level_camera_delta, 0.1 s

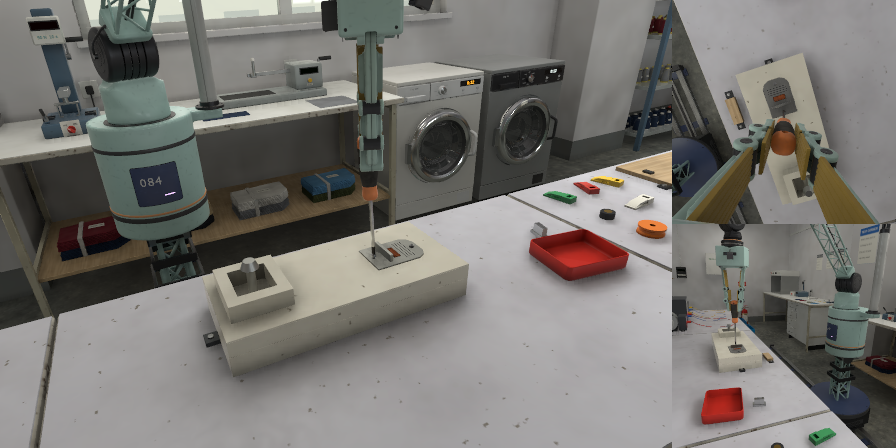R 42 208 655, 0 100 0, -1 0 -100, 31. Camera 461, -2 45 89, 100 5 0

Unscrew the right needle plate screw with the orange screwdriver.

R500500500501540500470
